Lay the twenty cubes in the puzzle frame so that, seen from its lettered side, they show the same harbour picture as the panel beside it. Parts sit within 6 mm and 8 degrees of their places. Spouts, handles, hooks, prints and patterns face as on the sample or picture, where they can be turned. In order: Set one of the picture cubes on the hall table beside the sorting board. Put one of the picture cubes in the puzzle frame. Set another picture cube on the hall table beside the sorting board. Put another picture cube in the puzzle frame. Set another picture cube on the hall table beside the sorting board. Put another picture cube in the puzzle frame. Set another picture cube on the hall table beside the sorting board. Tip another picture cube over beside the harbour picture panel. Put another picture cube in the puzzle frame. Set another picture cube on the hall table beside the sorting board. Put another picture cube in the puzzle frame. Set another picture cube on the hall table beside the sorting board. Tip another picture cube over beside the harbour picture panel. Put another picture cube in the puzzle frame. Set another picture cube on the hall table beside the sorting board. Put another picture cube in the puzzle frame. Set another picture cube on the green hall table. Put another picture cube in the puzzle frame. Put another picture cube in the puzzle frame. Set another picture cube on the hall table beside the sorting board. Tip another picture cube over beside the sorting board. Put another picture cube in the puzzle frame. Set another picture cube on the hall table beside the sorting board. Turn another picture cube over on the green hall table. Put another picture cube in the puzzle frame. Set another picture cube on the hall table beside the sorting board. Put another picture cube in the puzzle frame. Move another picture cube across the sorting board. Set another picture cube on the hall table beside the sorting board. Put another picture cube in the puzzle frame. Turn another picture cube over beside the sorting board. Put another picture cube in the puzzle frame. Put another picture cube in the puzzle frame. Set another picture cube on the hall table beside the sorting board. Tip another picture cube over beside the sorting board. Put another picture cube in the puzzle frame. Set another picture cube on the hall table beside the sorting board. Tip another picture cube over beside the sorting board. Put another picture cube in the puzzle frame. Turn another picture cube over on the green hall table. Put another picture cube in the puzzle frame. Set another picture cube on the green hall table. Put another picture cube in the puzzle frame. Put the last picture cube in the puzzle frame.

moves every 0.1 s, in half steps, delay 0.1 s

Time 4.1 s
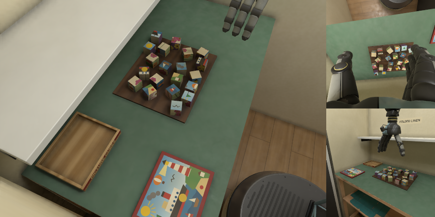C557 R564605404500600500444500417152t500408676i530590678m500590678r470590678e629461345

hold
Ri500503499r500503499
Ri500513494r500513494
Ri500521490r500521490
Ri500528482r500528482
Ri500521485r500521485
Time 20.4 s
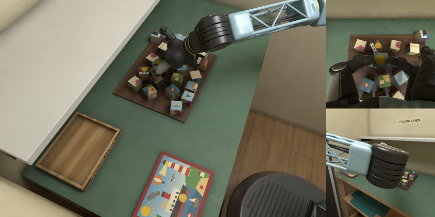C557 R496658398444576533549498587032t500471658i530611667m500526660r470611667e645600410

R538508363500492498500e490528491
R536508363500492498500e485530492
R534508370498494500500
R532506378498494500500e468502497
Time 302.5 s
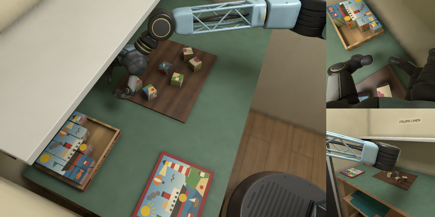C557 R455663376440571462444497583039t500468658i530625657m500530660r470624658e612602403

R565500556500454500500e505498503
R577500567500452500500e505496503
R587502576500456498500e507488506
R598500582500466498500e522486511
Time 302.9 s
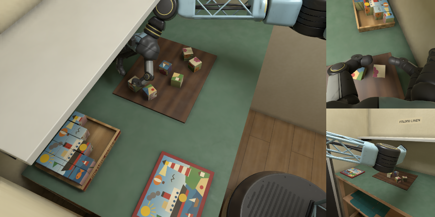C557 R469663387454570446422497562039t500468658i530625657m500530660r470624658e614603403

R607500586500480498500e547490517
R609502587e570498518
R604506584500498498500e570500516
R593510575e563504511
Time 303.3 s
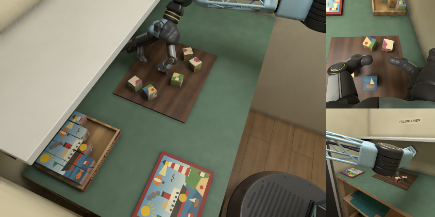C557 R490663404461570441415497552039t500468658i530625657m500530660r470624658e624601406

R566522552
R538530531
R514524511
hold
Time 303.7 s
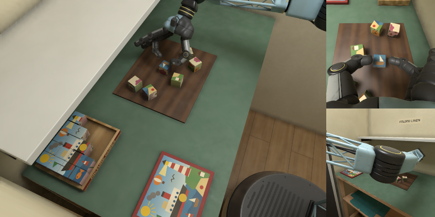C557 R502667414461570440415497552039t500468658i530625657m500530660r470624658e633603408

R500500500
hold
hold
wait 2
R497506495
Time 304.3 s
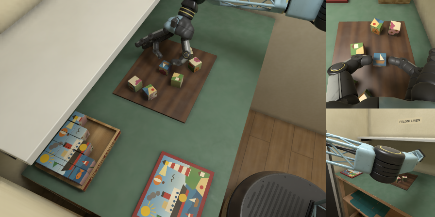C557 R502667414462571440415498552039t500468658i530625657m500530660r470624658e633603407

R495510495500498500500e489492502
R495514495e491486502
R498512500e493486503
R500516498
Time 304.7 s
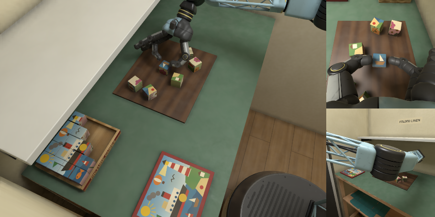C557 R501670413462571440414498551039t500468658i530625657m500530660r470624658e632602408

R500518500t500502500m500498500
R500516500t500505500m500495500
R500508500t500505500
Rt500501500m500499500
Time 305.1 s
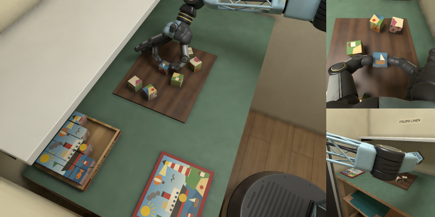C557 R501673413462570440414498551034t500470658i530625657m500528660r470624658e631602407

Rt500500499i500496503m500498498r500499501
Ri500494505r500496503
R500500500t500501500i500493506m500497499r500495504
R500498500t500502500i500495504r500495504
R500496500i500494505r500494505
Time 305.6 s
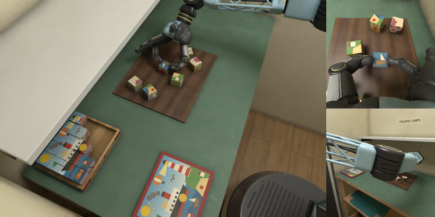C557 R501673413462571440414498551033t500470657i530619662m500527659r470619661e631602407

R500494500i500493505r500494505
R500492500m500498500r500495503
R500478500i500496503r500499500
R499462496500502500500t500502499m500497499r500500499
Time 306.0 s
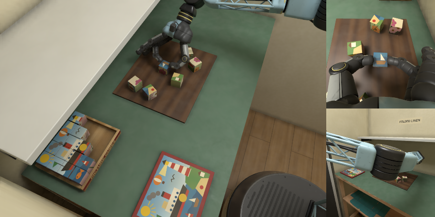C557 R501671413462571440414498551032t500471658i530612667m500526660r470613667e631602408

R488442479500510500500r500498501e524474510
R474438453500520500500e537474511
R455454420500534500500e545478510
R442480396500544502500e539478509
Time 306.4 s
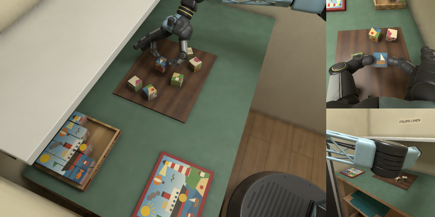C557 R497661407457571444419498559032t500471658i530611668m500526660r470612667e635597409

R439498391500548502500e525474508
R443498401501544502500e508458508
R452498413501538502500e490446508
R461500427499530504500
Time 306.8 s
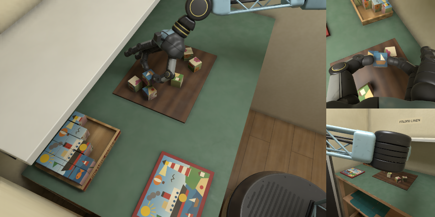C557 R486660387442572461441497581032t500471658i530611668m500526660r470611667e640590411

R468500443500524502500
R472500450500522502500e461430501
R472498452501522502500e455426498
R472500450500520502500e452436495
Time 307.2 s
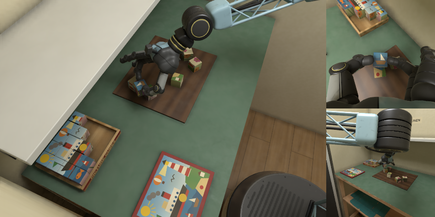C557 R479660376435571471456497590032t500471658i530611668m500526660r470611667e634577412

R474500453500520500500e456462494
R476502453500520500500e466502494
R475498455500520500500
R475500457500518500500
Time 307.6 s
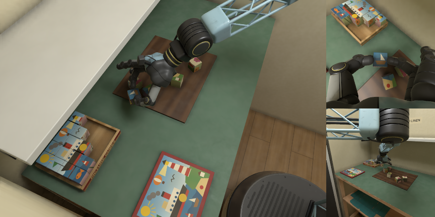C557 R474660367432571481469496595032t500471658i530611668m500526660r470611667e626570411

R473498457500518500500
R466502443500524500500
R458500426502534500500
R447500412502540500500
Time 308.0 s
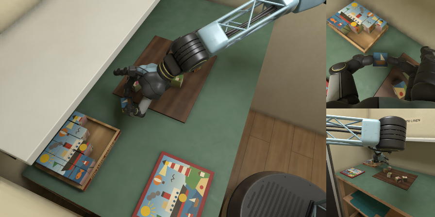C557 R468660357430571491484496599032t500471658i530611668m500526660r470611667e620579409

R442498404501542502500
R443500402501544502500
R445500403502544500500
R444502405502542500500
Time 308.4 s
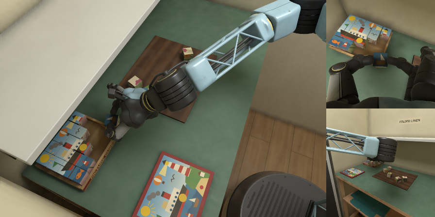C557 R457660339430571512512496599032t500471658i530611668m500526660r470611667e601597400

R447502410502538500500e380556408
R456502424502532500500e406568410
R470504444502524499500e431554426
R484502470502514499500
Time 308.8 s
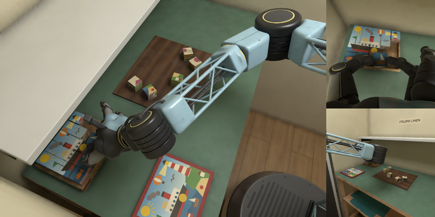C557 R447660323435571529536495593032t500471658i530611668m500526660r470611667e579607384

R494500488
hold
hold
hold
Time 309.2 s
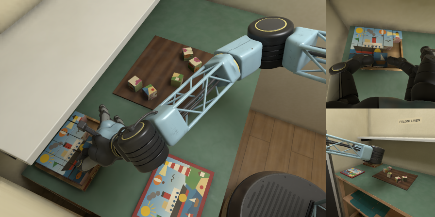C557 R446660320437571532540494592032t500471658i530611668m500526660r470611667e573610378

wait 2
R500502498500502500500
R501506496
R501514496500502500500e495498497
R500522498e494490499
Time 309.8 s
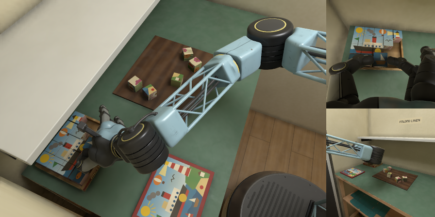C557 R446661320437571533540494591032t500471658i530611668m500526660r470611667e573611378

R496524499
R494526501
R494526501
R498526500
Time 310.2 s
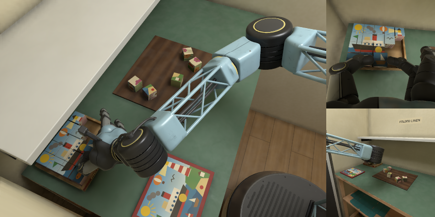C557 R446665320437571533541494591032t500471658i530611668m500526660r470611667e572610377

R499524498
R499522496
R497514495e495498497
R497506495e490484500
